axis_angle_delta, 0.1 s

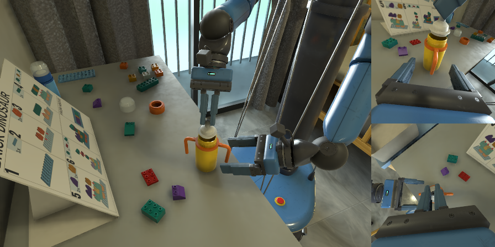R 501 57 167, 44 41 -80, 69 -73 0, 12. L 464 108 63, 52 -78 -34, -84 -55 0, 86. Base. Camera 811 382 533, -46 -61 -64, -79 61 -2

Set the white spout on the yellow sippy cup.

right position: 0.0 0.1 -0.8; rotation: 0.99 -0.12 -0.04 0.1; gripper: 0.9
left position: 0.0 0.0 0.0
base: 0.0 0.0 0.0
